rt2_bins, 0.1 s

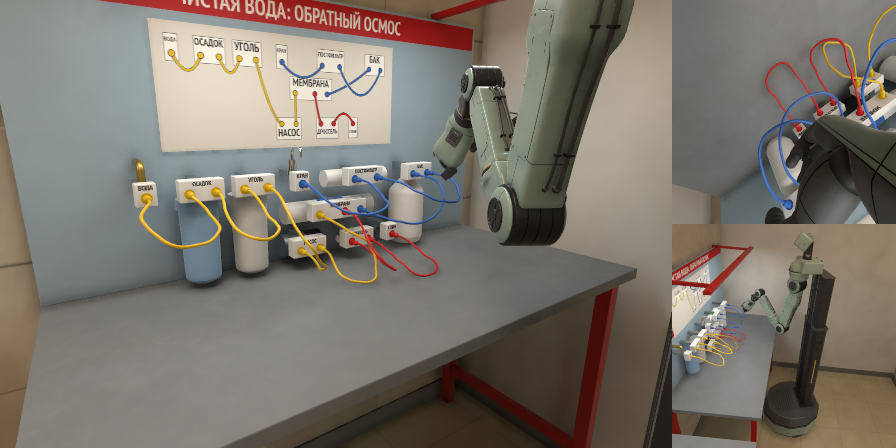R 408 -432 302, 24 -92 -31, 50 39 -77, 36, tips 20 18 137, 20 93 138, 8 53 90, -13 48 80. Base. Camera -41 609 396, 64 -73 -24, -76 -65 -1

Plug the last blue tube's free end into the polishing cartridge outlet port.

0 108 123 124 123 135 129 153 129 127 130 128 129 129 128 128 128 128 128 128 128 128 128
